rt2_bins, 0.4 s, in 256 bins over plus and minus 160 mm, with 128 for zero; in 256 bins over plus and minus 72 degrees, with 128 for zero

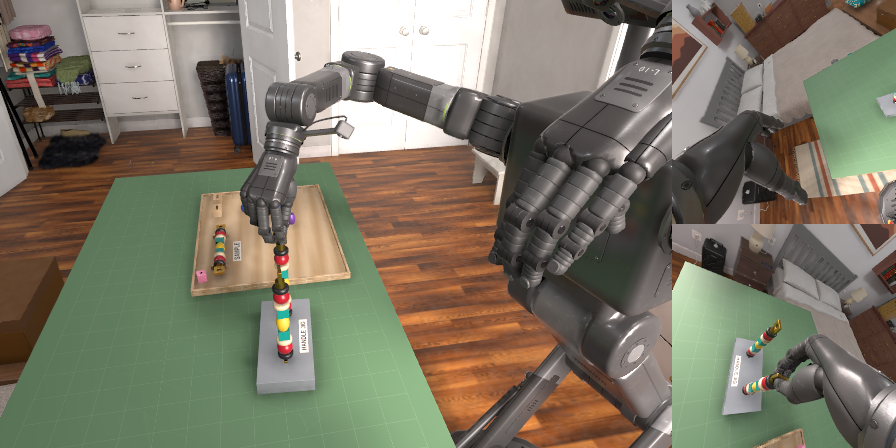R 455 -239 209, 0 0 -100, 71 70 0, 1, tips 15 38 124, 23 53 125, 7 54 125, -10 40 63, -21 39 56. L 362 218 439, 0 0 -100, -100 0 0, 96, tips 15 12 123, 21 -106 124, 4 -106 125, -13 -107 122, -28 -104 102. Base. Camera 665 437 643, -37 -78 -51, -91 43 0

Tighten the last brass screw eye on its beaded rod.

0 129 128 128 127 128 60 255 128 128 128 128 128 128 128 128 128 128 128 126 128 128 127 128 128 128 128 128 128 0 128 128 128 128 128 128 128 128 128 128 128 128 128 128 128 128 128 128
